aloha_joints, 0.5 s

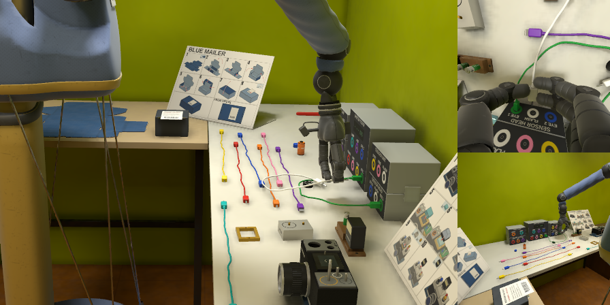R joints 102 52 -128 106 -68 -12 62, 709 -456 75, 8 -21 -97, 16 97 -20, 7, tips 0 -17 159, 15 8 160, -15 15 161. Torso joints 803. Base. Camera 89 -1874 640, 21 93 -31, 98 -22 3
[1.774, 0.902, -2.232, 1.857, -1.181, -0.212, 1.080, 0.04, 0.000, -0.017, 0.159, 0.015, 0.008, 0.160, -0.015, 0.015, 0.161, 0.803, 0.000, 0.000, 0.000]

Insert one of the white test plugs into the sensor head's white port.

[1.650, 0.841, -2.152, 1.647, -1.176, -0.170, 0.998, 0.00, 0.000, -0.002, 0.150, 0.015, -0.004, 0.153, -0.015, 0.002, 0.154, 0.803, 0.000, 0.000, -0.001]
